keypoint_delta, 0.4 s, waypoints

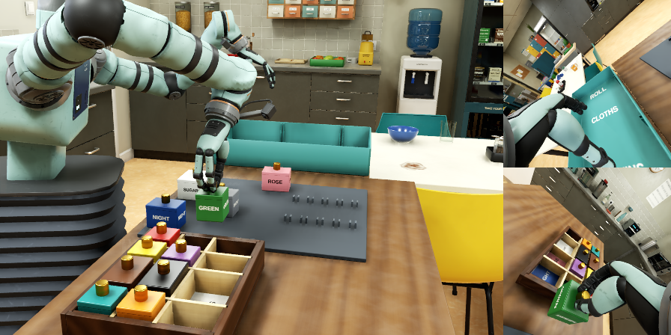R -66 291 874, 1 100 1, -48 1 -88, 10, tips 11 27 105, 19 49 106, 4 50 106. L 15 197 1543, 0 100 0, -99 0 -12, 81, tips 13 10 103, 18 -89 104, 3 -90 105. Base. Camera 438, 0 28 96, 100 -1 0

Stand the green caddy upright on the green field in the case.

R472509445494501489504500507t500512496i499494498m500493497 L500500500501500500501500500 B500500500
